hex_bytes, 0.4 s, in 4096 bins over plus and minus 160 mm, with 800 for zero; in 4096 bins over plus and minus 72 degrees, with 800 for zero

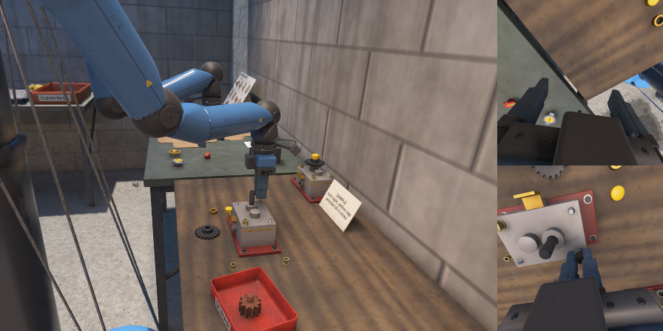R 52 414 869, -1 100 0, -22 0 97, 12. L -113 347 1131, 0 100 0, -53 0 -85, 94. Base. Camera 517, 2 36 93, 100 -4 0

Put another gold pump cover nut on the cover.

7FB7F1843800800800FFD800800800800800800000800800800
